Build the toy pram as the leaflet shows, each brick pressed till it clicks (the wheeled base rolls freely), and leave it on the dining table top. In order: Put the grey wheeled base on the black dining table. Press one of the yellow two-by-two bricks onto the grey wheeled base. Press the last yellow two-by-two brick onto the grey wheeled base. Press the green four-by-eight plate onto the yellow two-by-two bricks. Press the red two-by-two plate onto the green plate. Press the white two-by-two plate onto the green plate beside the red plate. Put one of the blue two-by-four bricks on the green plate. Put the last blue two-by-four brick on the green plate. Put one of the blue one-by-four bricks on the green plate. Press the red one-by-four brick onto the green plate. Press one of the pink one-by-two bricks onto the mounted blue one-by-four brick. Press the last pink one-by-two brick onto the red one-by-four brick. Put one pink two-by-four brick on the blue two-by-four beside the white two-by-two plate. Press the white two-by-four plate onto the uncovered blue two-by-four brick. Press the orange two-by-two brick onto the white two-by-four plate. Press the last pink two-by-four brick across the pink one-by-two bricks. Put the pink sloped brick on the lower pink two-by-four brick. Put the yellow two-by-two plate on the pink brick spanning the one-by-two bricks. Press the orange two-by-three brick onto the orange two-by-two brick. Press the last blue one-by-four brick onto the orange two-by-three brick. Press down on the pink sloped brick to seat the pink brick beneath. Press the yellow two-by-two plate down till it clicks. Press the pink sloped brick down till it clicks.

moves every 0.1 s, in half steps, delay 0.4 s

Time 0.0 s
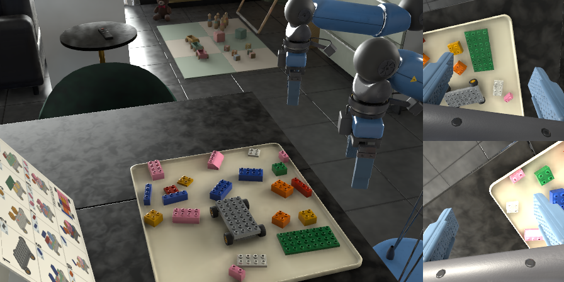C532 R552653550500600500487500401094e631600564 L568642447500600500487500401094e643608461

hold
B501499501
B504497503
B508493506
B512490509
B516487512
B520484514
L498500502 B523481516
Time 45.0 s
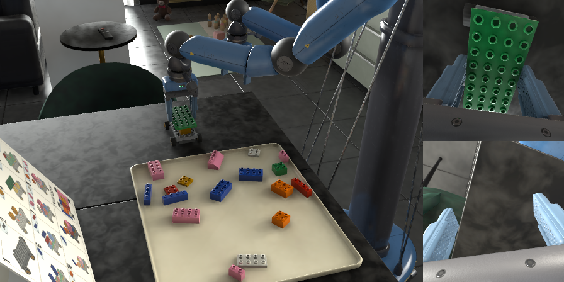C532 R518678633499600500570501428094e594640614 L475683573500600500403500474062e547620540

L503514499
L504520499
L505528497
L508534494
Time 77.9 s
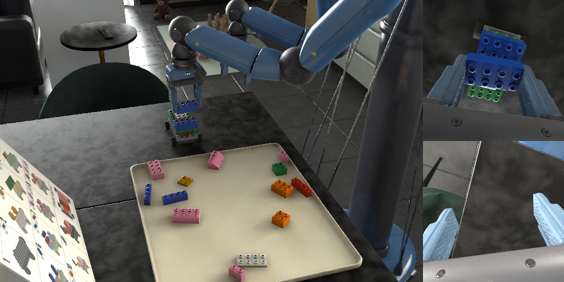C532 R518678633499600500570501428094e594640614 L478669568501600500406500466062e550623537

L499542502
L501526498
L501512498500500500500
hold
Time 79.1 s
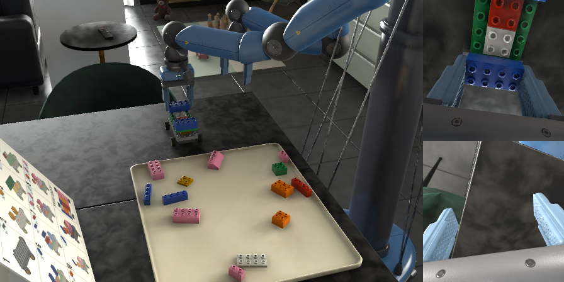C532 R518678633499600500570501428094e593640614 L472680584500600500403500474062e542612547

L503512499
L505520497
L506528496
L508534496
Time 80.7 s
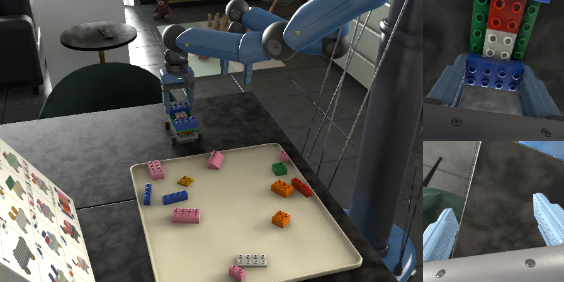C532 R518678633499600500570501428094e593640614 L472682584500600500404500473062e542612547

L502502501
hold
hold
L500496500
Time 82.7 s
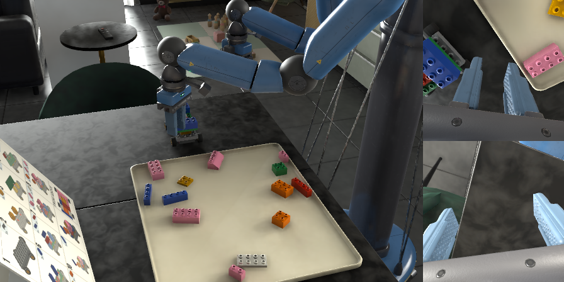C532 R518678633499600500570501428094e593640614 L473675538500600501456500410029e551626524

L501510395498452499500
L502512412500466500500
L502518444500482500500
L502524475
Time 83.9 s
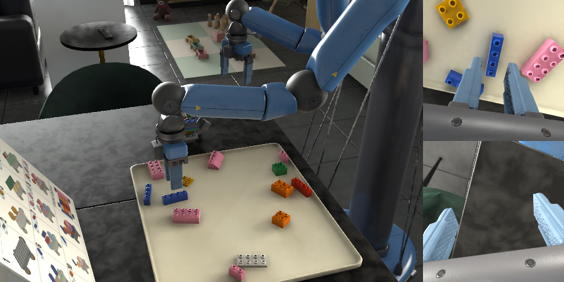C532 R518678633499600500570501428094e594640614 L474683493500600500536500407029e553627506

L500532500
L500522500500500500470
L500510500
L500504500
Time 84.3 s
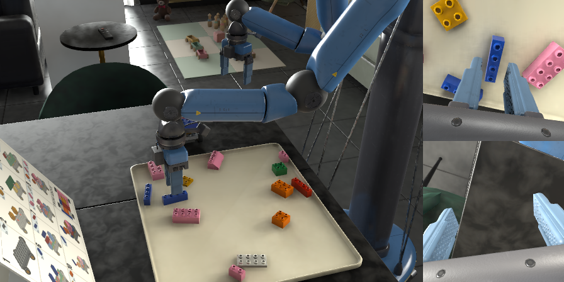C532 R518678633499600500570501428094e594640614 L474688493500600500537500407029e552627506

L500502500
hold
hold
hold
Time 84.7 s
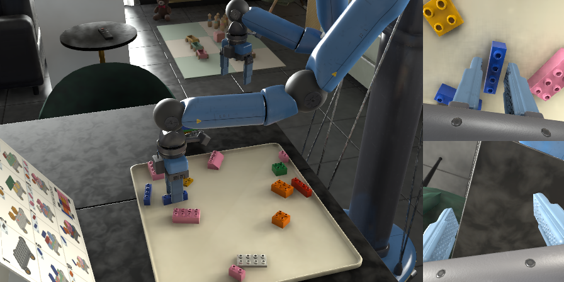C532 R518678633499600500570501428094e593640614 L474694493500600500537500407029e552627506

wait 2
L499482502
L500464506500502500500
L499458527500512500500
L498460552500524500500
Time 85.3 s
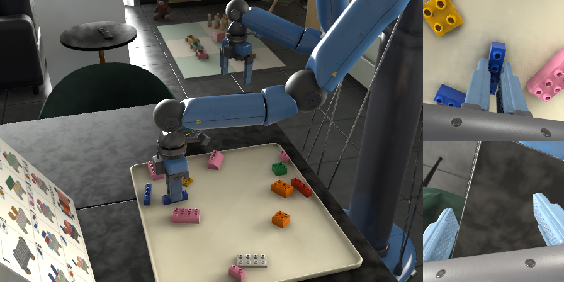C532 R518678633499600500570501428094e594640614 L474694493500600500537500407014e552627506

L495464578498542499500
L495470599500560500500
L494472608500570500500
L495474606500576500500
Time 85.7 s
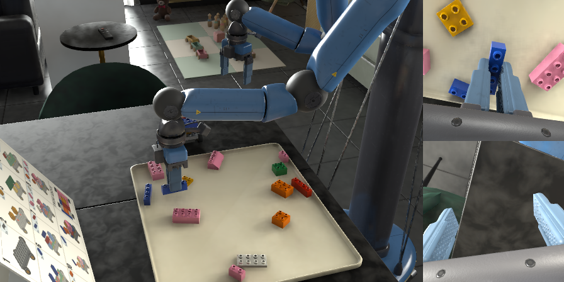C532 R518678633499600500570501428094e593640614 L474687497500600500531500405014e553628507

L494474601501578498500
L493474597501578498500
L495474597502578501500
L494474601502578501500
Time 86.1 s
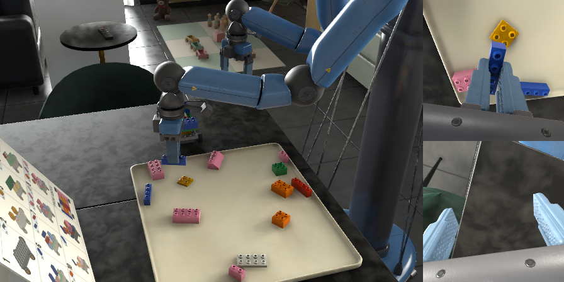C532 R518678633499600500570501428094e594640614 L472680518500600499485499401014e553628515

L494474608500576500500
L493472609500572500500
L495474606500558500500
L495482593500542500500
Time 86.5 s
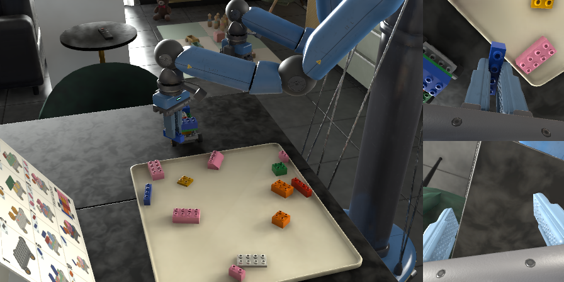C532 R518678633499600500570501428094e593640614 L471675540500600500432500427014e550625524

L496504568502522501500
L499526542502508501500
L500530519
L500524506
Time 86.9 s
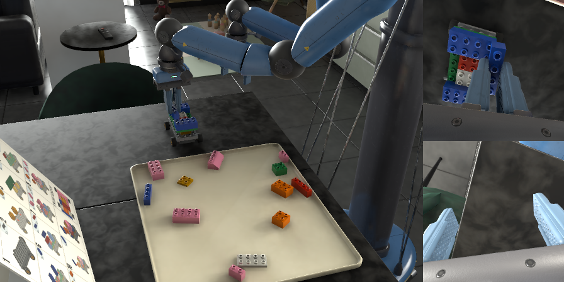C532 R518678633499600500570501428094e594640614 L470669563500600499405500468014e545620534

L500512500
hold
hold
hold
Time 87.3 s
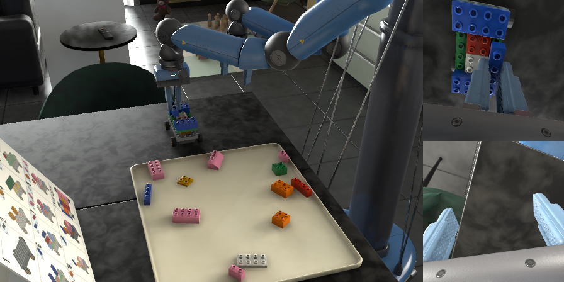C532 R518678633499600500570501428094e594640614 L469674571500600500403500474014e543616540

hold
L501500498
L501502498
L501504498500498500500
L501508498
L500508500
L500506500
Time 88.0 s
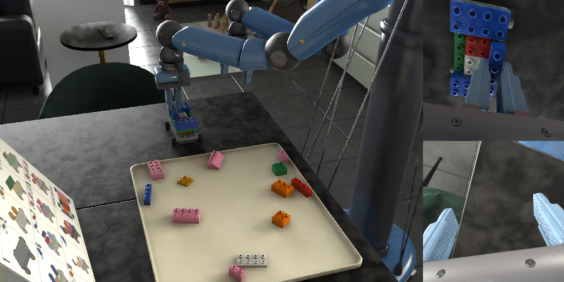C532 R518678633499600500570501428094e594640614 L469675571500600500403500474014e543616540

L500504500
hold
hold
hold
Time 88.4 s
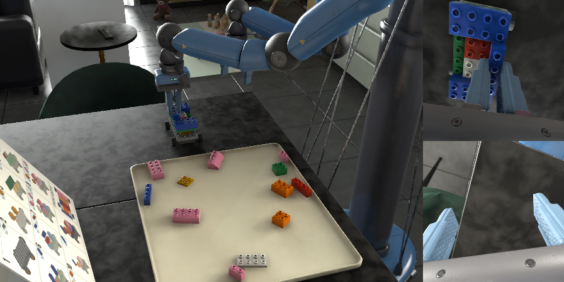C532 R518678633499600500570501428094e593640614 L469676571500600500404500473014e543616539

L500504500
L498508499
L498508499
L500506500
L502504501
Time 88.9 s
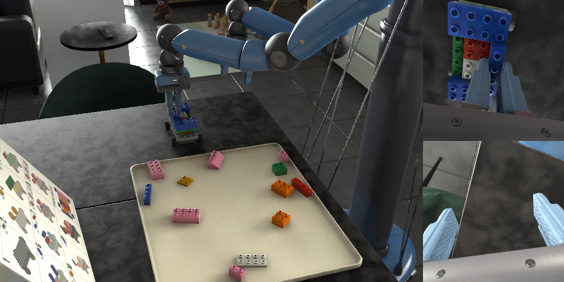C532 R518678633499600500570501428094e593640614 L469677571500600500404500473014e543617539

L502504501
L502504501
L502506501
L502510501
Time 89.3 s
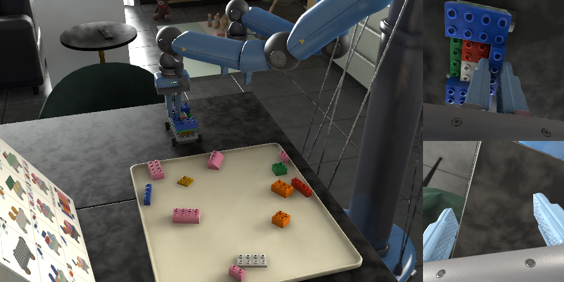C532 R518678633499600500570501428094e594640614 L469679571500600500404500473014e543616539

L503514499
L503518497
L506522496
L505520497
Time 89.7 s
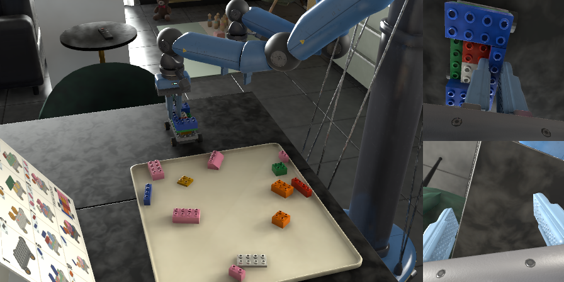C532 R518678633499600500570501428094e593640614 L469680571500600500404500473014e543616540

hold
L503510499
L503502499
hold
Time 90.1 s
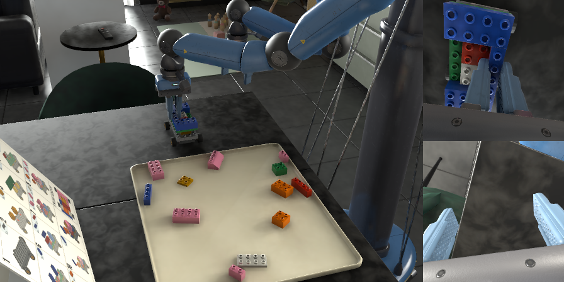C532 R518678633499600500570501428094e594640614 L469680571499600500404499473014e543616540

L502500501
hold
hold
hold
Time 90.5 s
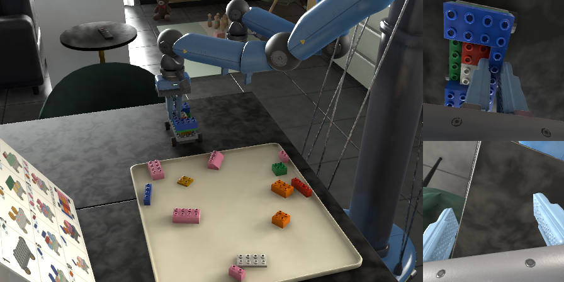C532 R518679633499600500570501428094e594640614 L469680571499600500404499473014e543617539

L500502500501500498510
hold
hold
hold
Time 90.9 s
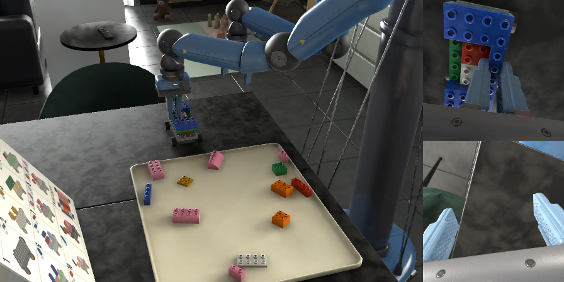C532 R518678633499600500570501428094e593640614 L469680571499600500404499473014e543617540

L500500500
hold
hold
hold
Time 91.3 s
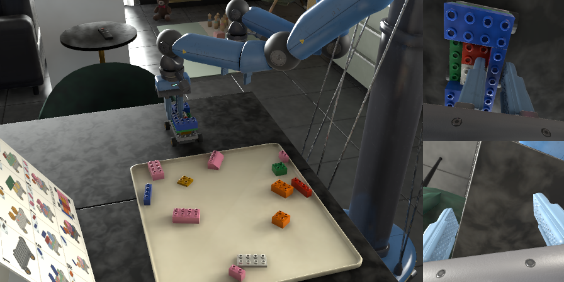C532 R518678633499600500570501428094e594640614 L469681571500600500404500473024e543616540

L500488500
L503474499
L508456494
L520448485500500500494
L547466461500498500500
L578492437500494500500
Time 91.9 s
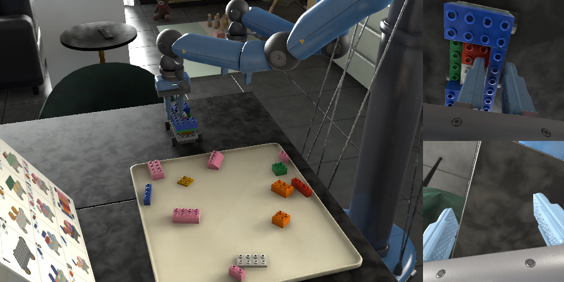C532 R518678633499600500570501428094e594640614 L470680571500600500404500473024e543616540

L594510426498492499500
L597516423498492499500
L597518423500492500500
L595516422500490500500
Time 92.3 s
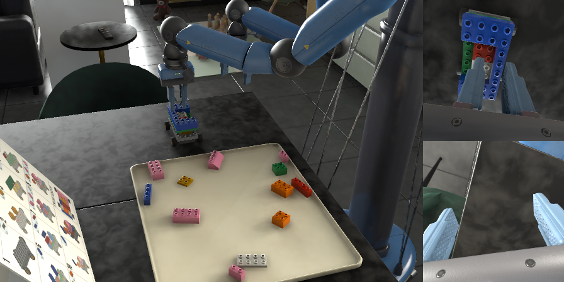C532 R518678633499600500570501428094e593640614 L475671567500600501404500473024e548622536

L595516424499490502500
L595518422501490503500
L597518423500488500500
L597516423499488497500
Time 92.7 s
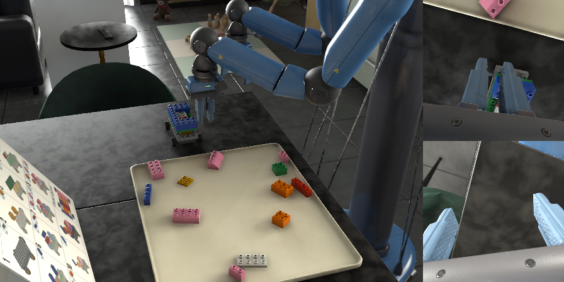C532 R518678633499600500570501428094e593640614 L495673551499600501406499467018e569635526

L595516422497490495500
L595516424497490495500
L597516424499490497500
L595516424499492497500
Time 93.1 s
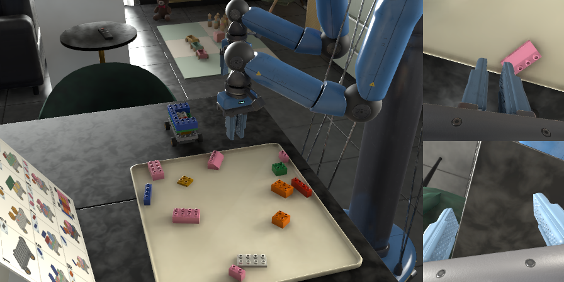C532 R518678633499600500570501428094e593640614 L516677534497600501409498459018e592642517

L586514431499494497500
L574512440498494499500
L555510455
L535508471
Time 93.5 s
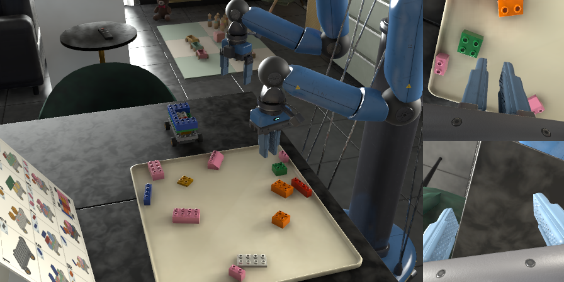C532 R518678633499600500570501428094e593640614 L537680517499600501412500452018e615641514

L515504486
L504502495
hold
hold
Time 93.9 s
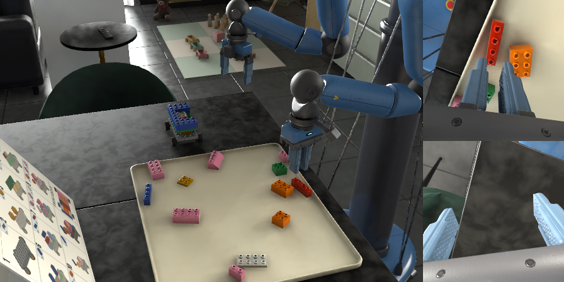C532 R518678633499600500570501428094e593640614 L553682504500600500414500449018e630637521

L501518498
L499536496500498500500
L499540497
L499532497500500500482
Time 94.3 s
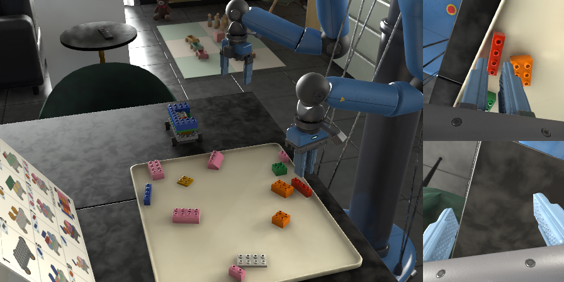C532 R518678633499600500570501428094e594640614 L555683503500600500414500449018e632637522

L500518500
L500508500
hold
hold
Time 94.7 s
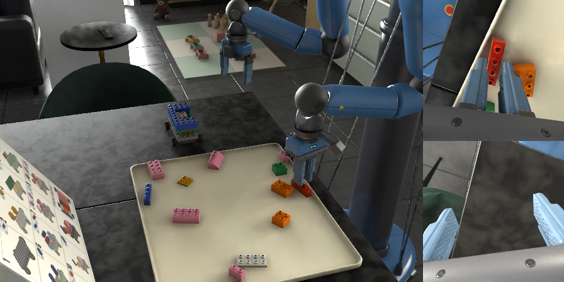C532 R518678633499600500570501428094e594640614 L555690502500600500414500448018e632636523

hold
hold
hold
hold
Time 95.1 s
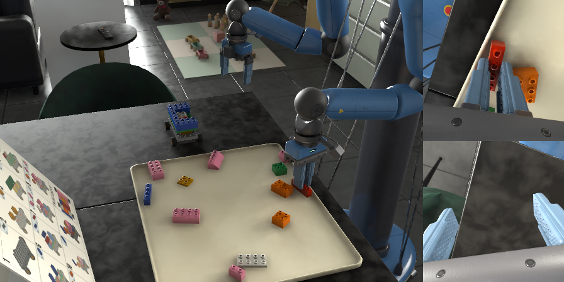C532 R518678633499600500570501428094e593640614 L555692502500600500414500449010e632636523

L498484499
L497466501
L491452510
L478448522500502500500
L456458542500504500500
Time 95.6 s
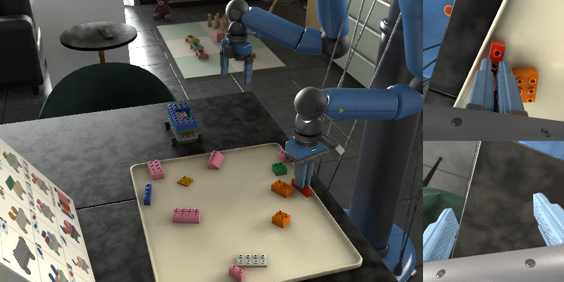C532 R518678633499600500570501428094e594640614 L555692502500600500414500449008e632636523

L438472560502506501500
L426480572502506501500
L419484579501508503500
L416486582503510505500
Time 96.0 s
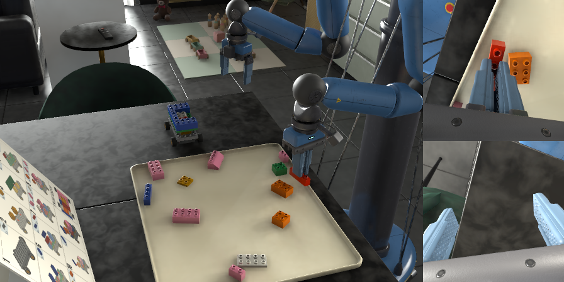C532 R518678633499600500570501428094e593640614 L553683504500600500414500449008e630637520

L416486582504510508500
L416486582504510508500
L417486580503512505500
L417486580501512503500
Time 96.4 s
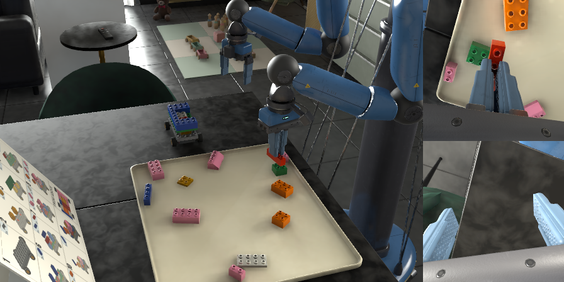C532 R518678633499600500570501428094e594640614 L537677519499600499411499453008e614641514

L417486580502512501500
L417484580501510498500
L419484579499510496500
L422484577498510493500
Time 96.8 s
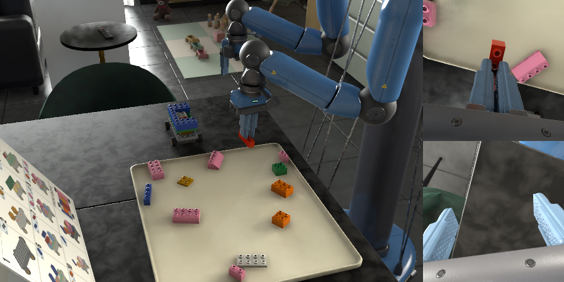C532 R518678633499600500570501428094e594640614 L519674537495600501408496461008e595642516

L422486575498508493500
L429486569499506497500
L438490560500504500500
L453502546
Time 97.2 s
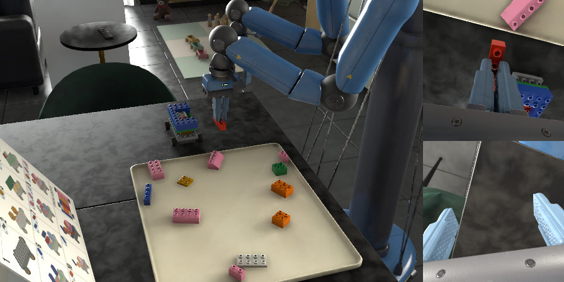C532 R518678633499600500570501428094e594640614 L501671555497600501405497468008e574637526

L467514531
L482520515
L494518504
L500510500
